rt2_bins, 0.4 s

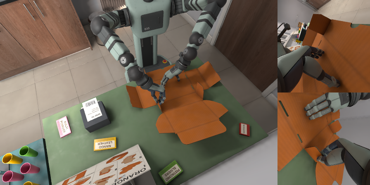R 650 -121 70, 51 -6 -86, -1 100 -8, 0, tips 12 31 105, 16 42 105, 4 43 105, -11 41 103. L 527 -11 12, 22 -2 -97, -5 100 -3, 81, tips 13 13 102, 19 -87 105, 4 -90 106, -11 -90 102. Base. Camera 1023 -252 821, -51 5 -86, 24 97 -9

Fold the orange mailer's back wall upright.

0 100 129 122 128 126 129 255 128 130 128 128 129 128 128 129 129 128 128 128 128 128 128 128 128 128 23 128 128 128 128 128 128 128 128 128 128 128 128 128 128 128
